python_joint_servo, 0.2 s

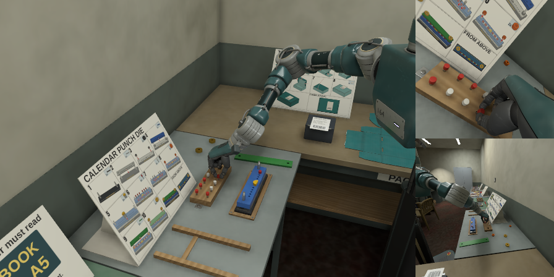R joints 58 62 -95 105 22 -61 99, 503 -290 846, 1 1 -100, 88 -47 0, 0, tips 15 36 124, 16 57 125, 6 44 70, -10 40 62, -21 40 56. Torso joints 793. Base. Camera 676 831 1632, -10 -87 -49, -99 12 0
arm.servo_j([1.011, 1.086, -1.666, 1.839, 0.382, -1.065, 1.734])
arm.gripper.move(0.000)
arm.move_thumb(0.015, 0.036, 0.124)
arm.move_index(0.016, 0.057, 0.125)
arm.move_middle(0.006, 0.044, 0.070)
arm.move_ring(-0.010, 0.040, 0.062)
arm.move_little(-0.021, 0.040, 0.056)
torso.move(0.793)
base.move(0.000, 0.000, 0.000)

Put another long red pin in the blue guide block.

arm.servo_j([1.019, 1.091, -1.662, 1.850, 0.392, -1.073, 1.725])
arm.move_thumb(0.016, 0.046, 0.121)
arm.move_index(0.018, 0.046, 0.121)
arm.move_middle(0.006, 0.044, 0.067)
arm.move_ring(-0.010, 0.040, 0.059)
arm.move_little(-0.021, 0.039, 0.054)
